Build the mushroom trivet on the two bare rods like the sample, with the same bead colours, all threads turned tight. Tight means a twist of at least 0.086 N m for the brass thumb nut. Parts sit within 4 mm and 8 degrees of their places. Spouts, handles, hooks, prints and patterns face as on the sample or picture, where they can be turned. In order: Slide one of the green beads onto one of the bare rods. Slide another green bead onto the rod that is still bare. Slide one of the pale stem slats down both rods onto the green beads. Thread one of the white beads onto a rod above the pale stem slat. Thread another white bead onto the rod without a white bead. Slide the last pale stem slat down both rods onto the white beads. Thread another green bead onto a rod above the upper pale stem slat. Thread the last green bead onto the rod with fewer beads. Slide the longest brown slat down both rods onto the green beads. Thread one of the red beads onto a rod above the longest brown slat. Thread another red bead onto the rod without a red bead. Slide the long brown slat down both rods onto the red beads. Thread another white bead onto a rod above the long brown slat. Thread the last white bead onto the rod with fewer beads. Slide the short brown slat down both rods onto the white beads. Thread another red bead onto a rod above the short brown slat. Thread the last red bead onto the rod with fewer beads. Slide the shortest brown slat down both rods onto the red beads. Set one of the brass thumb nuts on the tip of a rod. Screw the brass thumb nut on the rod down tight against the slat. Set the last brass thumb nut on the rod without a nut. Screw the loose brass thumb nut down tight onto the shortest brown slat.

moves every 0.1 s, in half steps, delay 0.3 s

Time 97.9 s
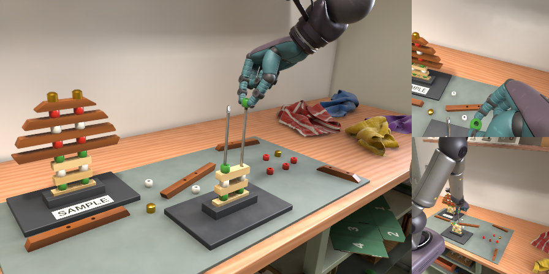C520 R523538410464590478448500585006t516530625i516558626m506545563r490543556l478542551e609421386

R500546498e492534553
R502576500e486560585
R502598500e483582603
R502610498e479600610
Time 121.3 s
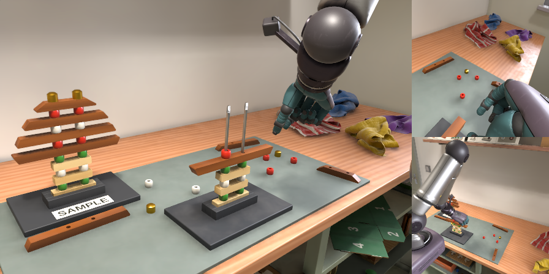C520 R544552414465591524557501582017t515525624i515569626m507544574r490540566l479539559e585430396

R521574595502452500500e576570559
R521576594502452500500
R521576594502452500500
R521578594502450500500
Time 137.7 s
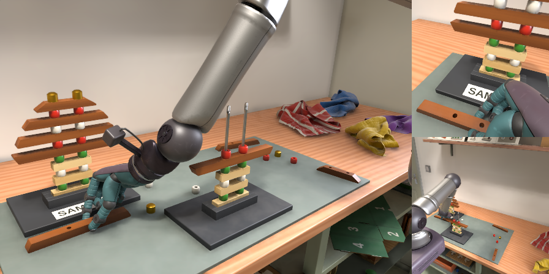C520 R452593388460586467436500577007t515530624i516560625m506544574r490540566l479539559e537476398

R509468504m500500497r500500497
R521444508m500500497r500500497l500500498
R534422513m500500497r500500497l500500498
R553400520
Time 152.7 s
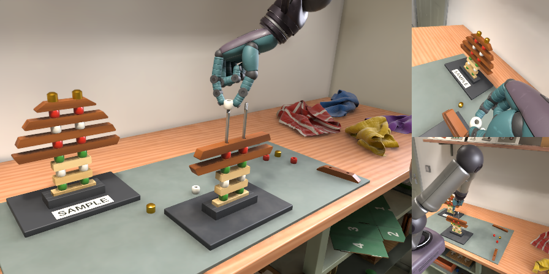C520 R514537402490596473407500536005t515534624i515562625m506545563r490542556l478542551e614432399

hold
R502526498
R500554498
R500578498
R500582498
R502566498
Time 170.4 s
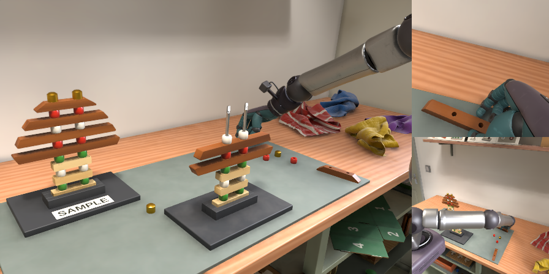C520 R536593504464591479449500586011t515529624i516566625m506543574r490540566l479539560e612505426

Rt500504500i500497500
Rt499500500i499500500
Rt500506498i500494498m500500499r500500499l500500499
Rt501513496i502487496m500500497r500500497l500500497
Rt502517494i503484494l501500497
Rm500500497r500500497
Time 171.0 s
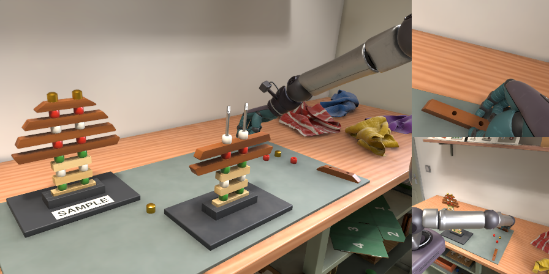C520 R536593504464591479449500586007t515532625i515564625m506543574r490540566l479539560e612505426

R499488494i502484495m500500497r500500497l501501497
R500474488m500500497
R499454473m500500497r500500497
R498436457m500500497r500500497l500500498
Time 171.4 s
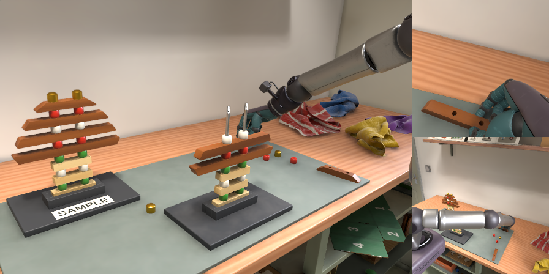C520 R536593504464591479449500586004t515534624i516562625m506543571r490540563l479539557e612505426

R494420432e542402494
R490412413500498500500i503484494m500500497r500501497l500500498e546386484
R487410396498496500500
R485412387498494500500m500500497l500501499
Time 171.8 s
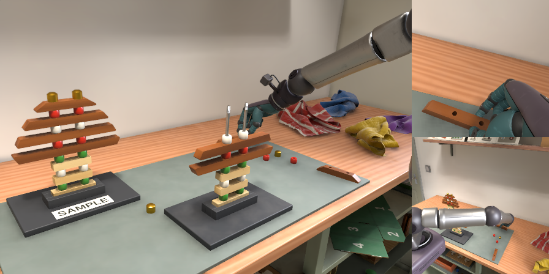C520 R535586500464591479449499586004t515534624i515562625m506544567r491540559l479540554e615499426

R484416381498494500500
R482418379500492500500m500501498r499501499l500501499
R482420379
R480420380500494500500
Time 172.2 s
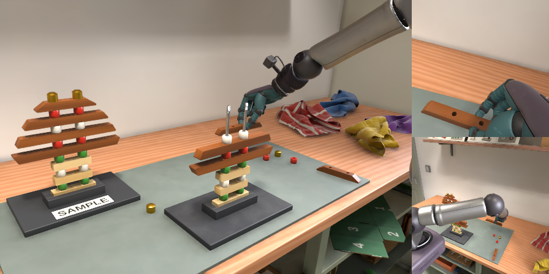C520 R533573484464591478447500585004t515533624i516562625m506544564r491541557l479540552e621480423

R478420380498494500500t502516495r500502499l500501500
R477418382498492500500
R475418383
R475416383498494500500
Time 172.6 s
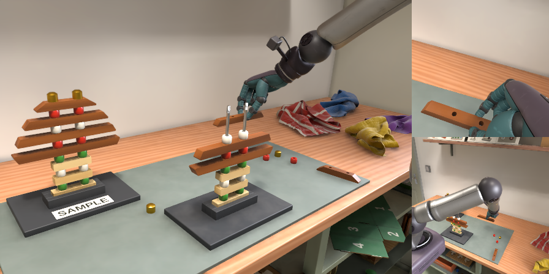C520 R530560465465591478445499583005t515533624i516562625m506545563r490542556l478541551e622461417

R473414385500494500500
R473416385500492500500
R475420383
R478430378498494502500
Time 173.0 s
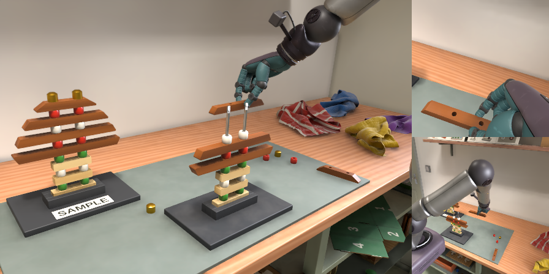C520 R526547447466591476442500582005t515533624i516562625m506545563r490543556l478542551e620444408

R484448371498494502500
R490470368498494500500
R498492382500494500500
R502506403
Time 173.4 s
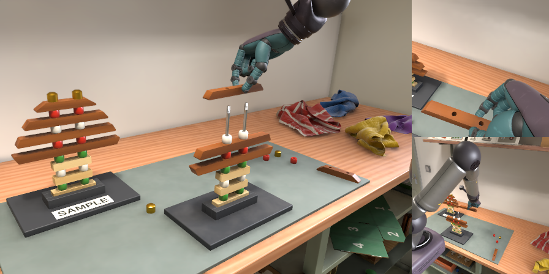C520 R522535429466591475440500580005t515533624i516562625m506545563r490543556l478542551e617430395

R506510438
hold
hold
R501500494
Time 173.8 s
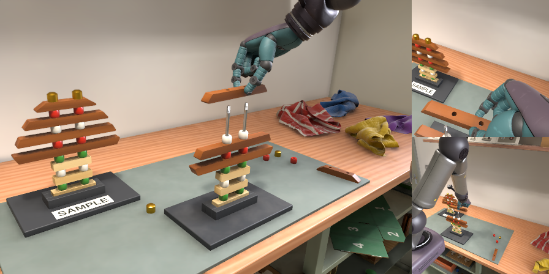C520 R522533411467591474437500578005t515533624i516562625m506545563r490543556l478542551e613422385

hold
hold
R502502498
R505506497498504502500
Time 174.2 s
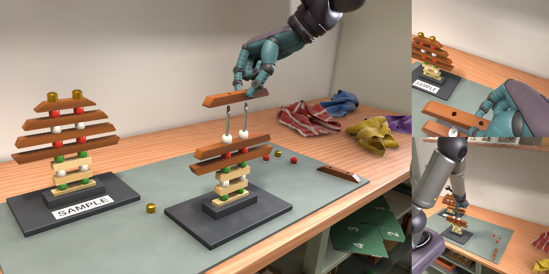C520 R522534408467591474437500578005t515533624i516562625m506545563r490543556l478542551e613421384

R505510497498506502500
R503512496498506502500
R503512496
R502512498
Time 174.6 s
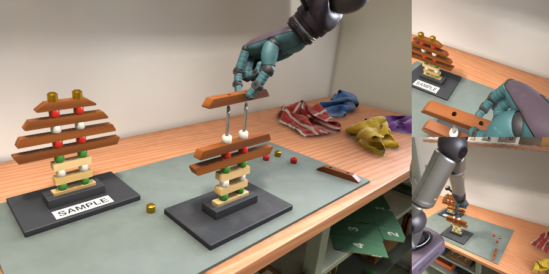C520 R522534408466590474438500578005t515533624i516562625m506545563r490543556l478542551e612421384

R502512498
hold
hold
hold
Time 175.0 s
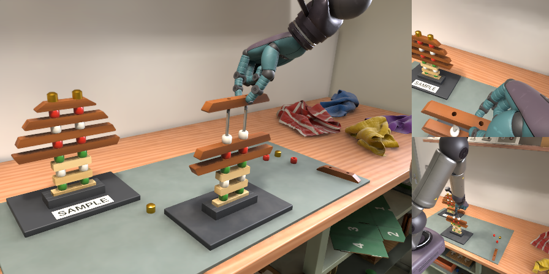C520 R522536408466590474440500580005t515533624i516562625m506545563r490543556l478542551e611422386

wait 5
R502520498
R502542498
R502560498
R502562498
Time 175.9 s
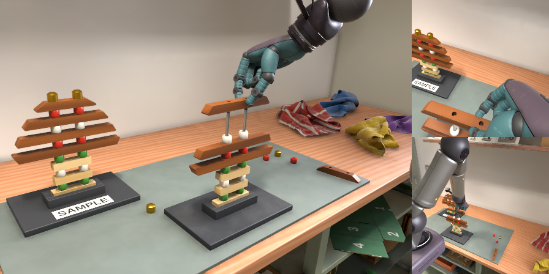C520 R522537408466590474440500580005t515533624i516562625m506545563r490543556l478542551e611422387

R502550498
R502536498
R502520498
hold
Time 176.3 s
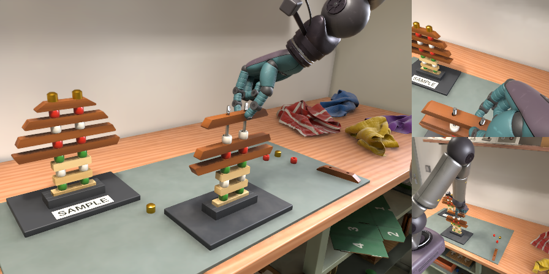C520 R522545408465590473440500580005t515533624i516562625m506545563r490543556l478542551e608427394

hold
Rt503517495i502485495
hold
hold
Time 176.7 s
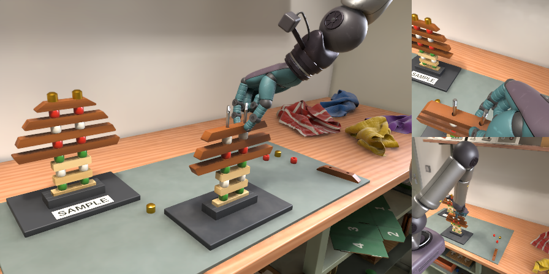C520 R522550408466590474440500580005t515533624i516562625m506545563r490543556l478542551e606430398

Rt501508498i501492498
R502496500t499500500i500499500
R504496501t499497500i500502500
R506496501t499496500i500504500
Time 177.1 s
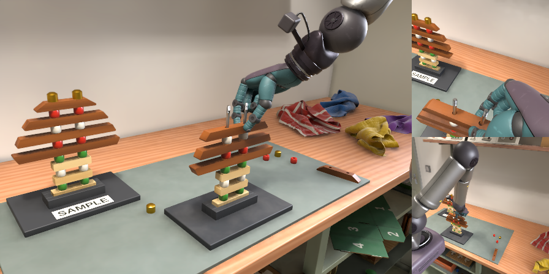C520 R522550408466590474440500580005t516534624i516562625m506545563r490543556l478542551e606430398

R508494501t500493500i500506500m500500502r500499502l500499501
R511490504m500497504r500498505l501498505
R522482512500506500500i500502500m500499509r500499504l500499503
R536474525500512500500m500499507r500498506l501498504
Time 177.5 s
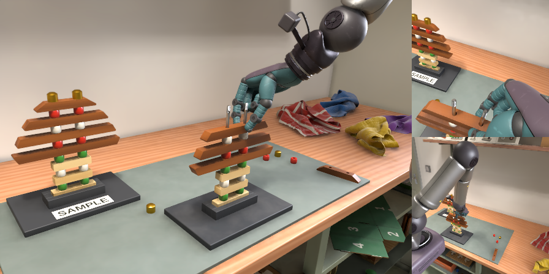C520 R522549408466590474440500580009t515530625i516564625m506545563r490543556l478542551e606430398

R557470545500522500500m500501506r500499505l501498503
R576472563500530500500m500500502
R591490580500538500500m500500502l500500502
R596510593500544500500m500501502r500500502
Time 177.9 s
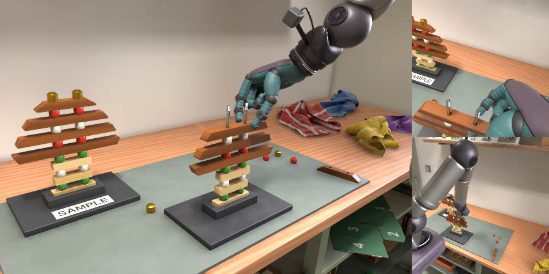C520 R525547410465590475442500581016t515525625i515569625m506543570r490542561l478540555e609428395

R595534601500546500500l500500501
R592550605500548500500l500500501
R586564604500548500500
R583574601500548498500
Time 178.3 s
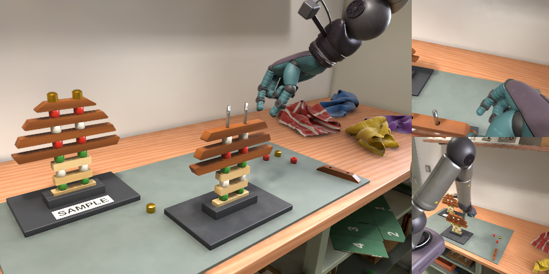C520 R537545422461590481457500590016t515525625i516569625m506543573r490541565l479539558e617426391

R578584596500548498500
R572590595502548498500
R568596592502548498500
R569598590502548498500
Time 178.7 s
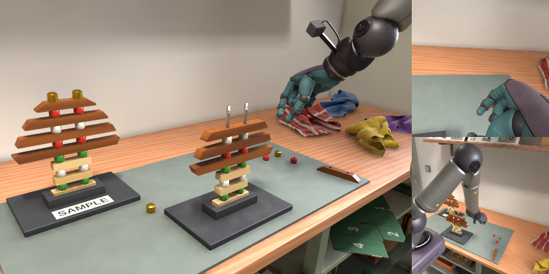C520 R551554439457590491482501598016t515525625i516569625m506544574r490541566l478539559e619432397

R569596590500548498500
R569592586500546498500
R561580577500542498500
R550564560500534498500
